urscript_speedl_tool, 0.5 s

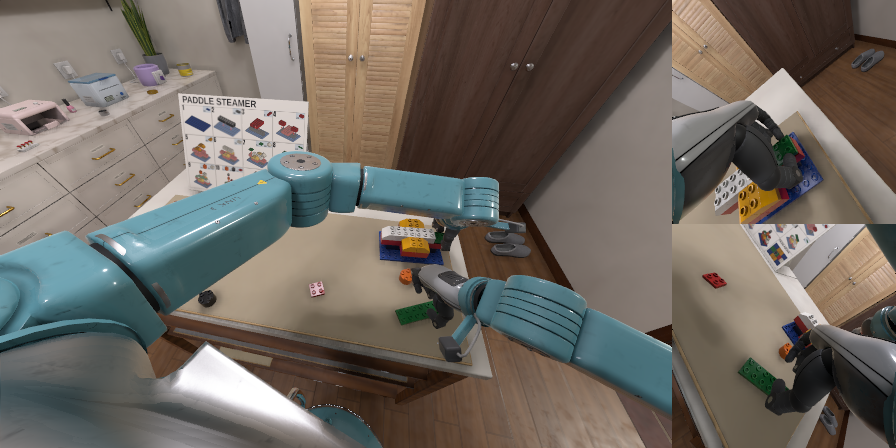R 177 440 193, 0 100 0, -23 0 97, 19, tips 17 24 106, 17 72 108, 6 44 71. L 264 442 362, 6 100 -7, -12 -6 -99, 16, tips 18 -25 107, 17 -67 108, 6 -45 62. Base. Head 27 47. Camera 496, 0 73 68, 100 0 0

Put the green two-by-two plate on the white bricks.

speedl(in_tool([0.000, 0.000, 0.000, 0.00, 0.00, 0.00]), a=5) # right
rq_move(183) # right
set_thumb([-0.001, -0.019, 0.004]) # right
set_index([0.000, 0.013, 0.003]) # right
set_middle([0.000, 0.000, 0.007]) # right
speedl(in_tool([0.001, 0.000, -0.004, 0.00, 0.00, 0.00]), a=5) # left
rq_move(209) # left
set_thumb([-0.001, 0.018, 0.005]) # left
set_index([-0.002, -0.019, 0.005]) # left
set_middle([0.000, 0.000, 0.000]) # left
set_base([0.000, 0.000, 0.000])
set_head([0.00, 0.00])
